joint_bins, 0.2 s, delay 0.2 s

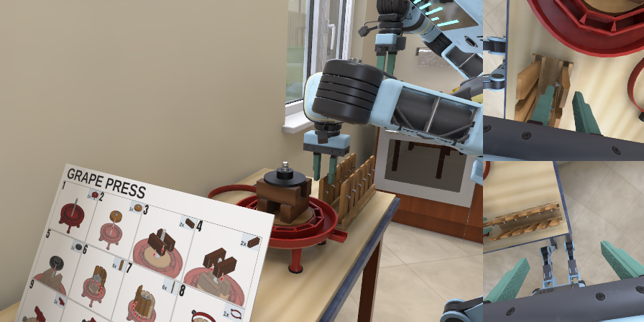R joints 159 32 -89 99 -53 105 -107, 412 -130 1175, 0 0 -100, 0 -100 0, 110. L joints 141 36 -109 110 103 -78 160, 474 154 925, 0 0 -100, 100 1 0, 30. Torso joints 368. Base. Camera 149 1008 1264, 55 -78 -31, -82 -57 -1

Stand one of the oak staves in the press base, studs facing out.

128 128 128 128 128 128 128 255 128 128 128 128 128 128 128 0 128 128 128 128
